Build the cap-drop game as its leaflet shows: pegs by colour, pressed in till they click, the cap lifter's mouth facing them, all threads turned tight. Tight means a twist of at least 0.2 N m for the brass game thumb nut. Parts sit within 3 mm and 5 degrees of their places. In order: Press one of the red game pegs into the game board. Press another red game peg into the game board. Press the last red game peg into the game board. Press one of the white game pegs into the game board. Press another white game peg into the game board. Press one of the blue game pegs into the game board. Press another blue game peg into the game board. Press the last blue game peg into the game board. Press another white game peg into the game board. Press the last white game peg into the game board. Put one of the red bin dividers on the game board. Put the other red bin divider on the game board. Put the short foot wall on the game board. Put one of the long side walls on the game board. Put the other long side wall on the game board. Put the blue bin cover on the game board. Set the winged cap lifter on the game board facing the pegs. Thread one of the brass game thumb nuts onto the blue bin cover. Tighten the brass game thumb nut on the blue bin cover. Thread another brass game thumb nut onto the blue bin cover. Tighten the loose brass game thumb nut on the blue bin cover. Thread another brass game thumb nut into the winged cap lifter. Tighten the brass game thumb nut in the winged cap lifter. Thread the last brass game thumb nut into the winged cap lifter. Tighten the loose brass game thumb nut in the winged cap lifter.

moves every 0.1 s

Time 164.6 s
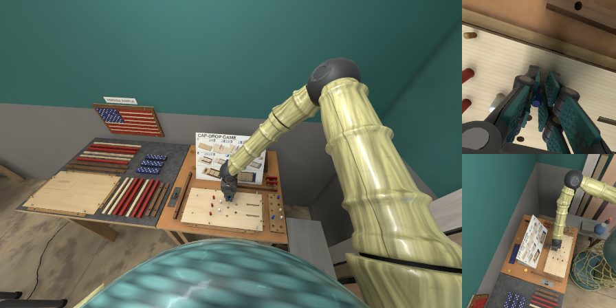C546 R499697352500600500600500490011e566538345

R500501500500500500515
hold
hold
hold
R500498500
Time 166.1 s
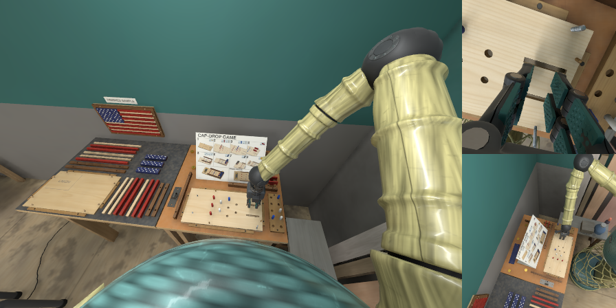C546 R533687337500600500600500490026e589524336

R545501481e535495487
R544501480
R540502481
R534503484
R524505489
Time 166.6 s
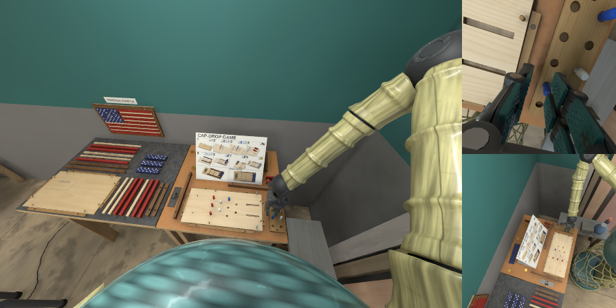C546 R554688328499600500600501490026e608523328

R515505494
R507503497
R502501499
hold
hold
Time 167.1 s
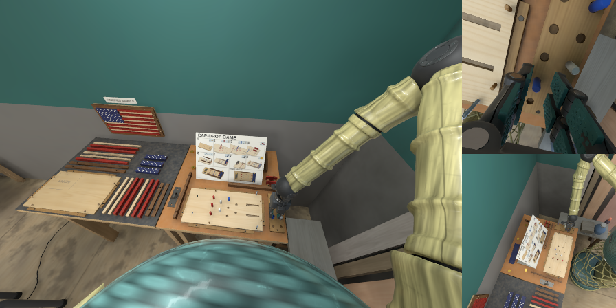C546 R557689327500600500600500490026e612524327

R499508500
R499517500
R500519500
R500515500
R500509500
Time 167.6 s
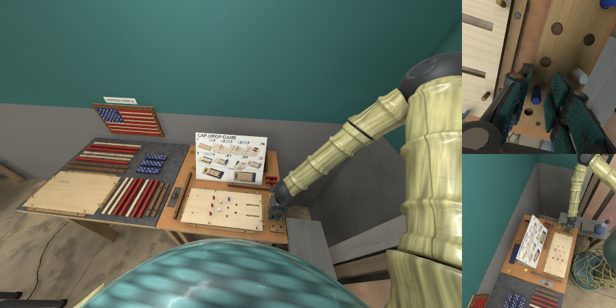C546 R556697326500600499600500490026e613532330

hold
hold
R500499500500501500474
hold
R500500500500500500500
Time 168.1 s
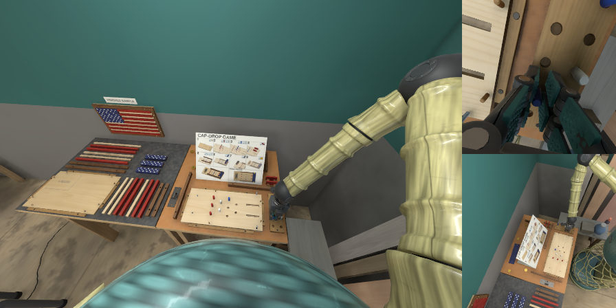C546 R557697327500600500599500489011e613533330

hold
R499498500
R499488499
R497479500
R481482504e481481502
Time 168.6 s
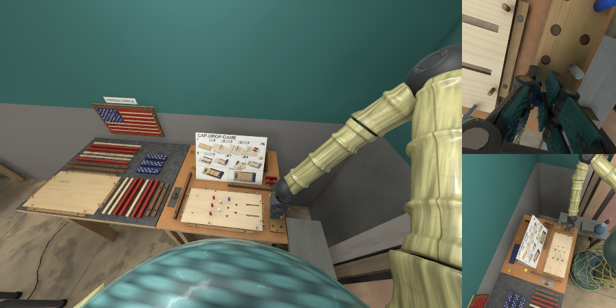C546 R555691327500600500599500489011e613528328

R463490508e466492513
R451496512e458500518
R446498514e457503518
R445500513
R446499512
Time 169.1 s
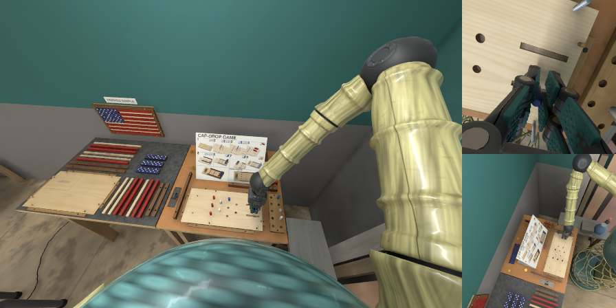C546 R529690333501600499599499490011e591527337

R445500513
R445500514
R449502513e465511510
R455503511e471512508
R467505508e477511506
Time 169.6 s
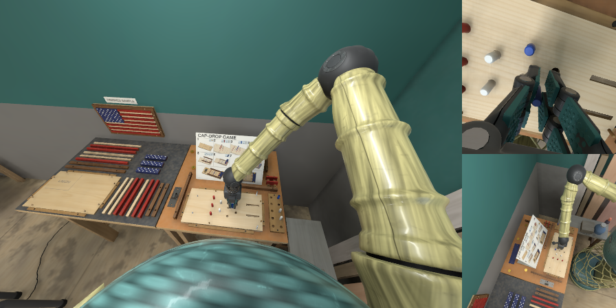C546 R502691340500600499599499490011e570532343

R479506505e486510505
R491504502
hold
R500500500
hold
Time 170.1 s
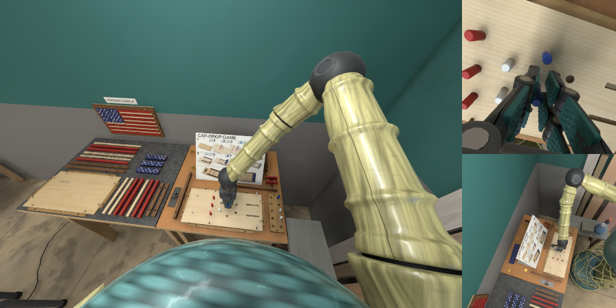C546 R498693341500600500599500490011e566535344

hold
R500501500
R500503499
R500505499
R500505500
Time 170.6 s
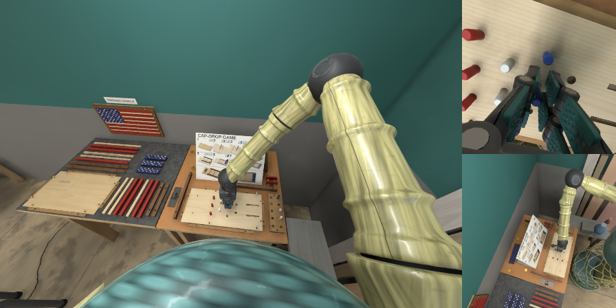C546 R498694341500600500599500490011e565536345

R500506500
R500507500
R500508500
R500509500
R500509500
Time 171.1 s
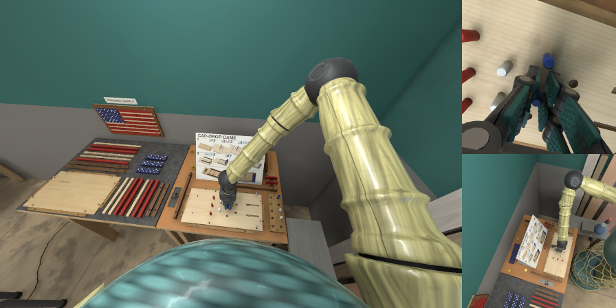C546 R498697341500600500599500490011e564538346

R500509500
hold
hold
R500500500
R500496500
R500495500
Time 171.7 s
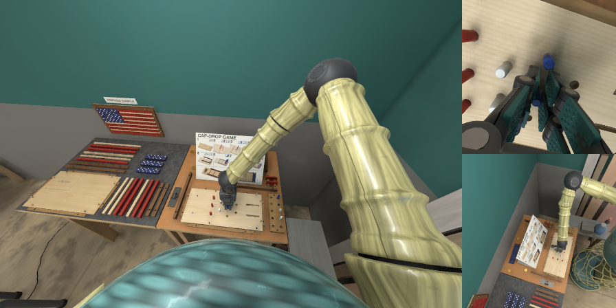C546 R498697341500600500599500490011e564538345

R499495499
hold
hold
R500498500
hold
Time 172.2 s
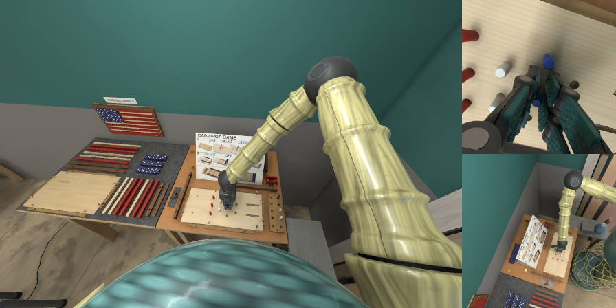C546 R498697341500600500599500490011e564538345

R500500500
R500501500500500500515
hold
hold
R500500499
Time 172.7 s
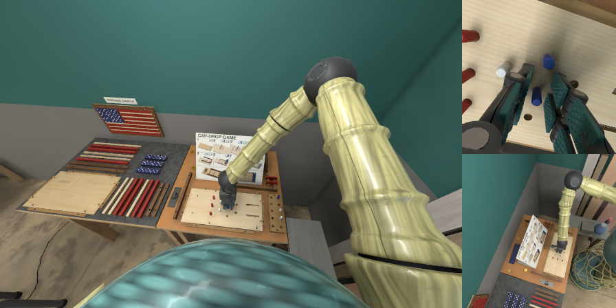C546 R498697341500600500599500490026e564538345

R500496499e504499499
R500483499e508488496
R504472501e513478492
R518472504e523476490
R532481506e533480489
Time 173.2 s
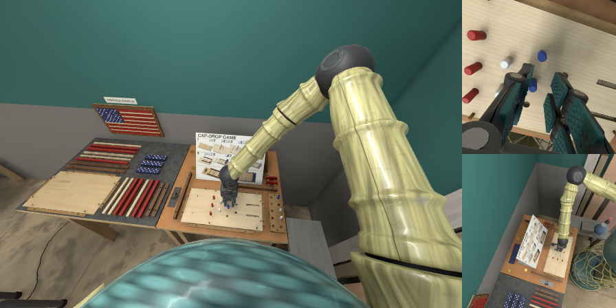C546 R501688341500600500599500490026e570531342

R543489510e538486489
R549496510e541491489
R550498510e541494489
R549499510e540495488
R549500510e538496487
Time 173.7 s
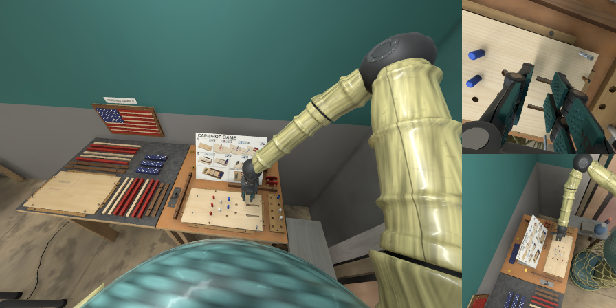C546 R526684347500600500599500490026e591525336

R549500510e538497485
R550500510e538497484
R550500510e537498483
R548501510e536499483
R546503510e533502484
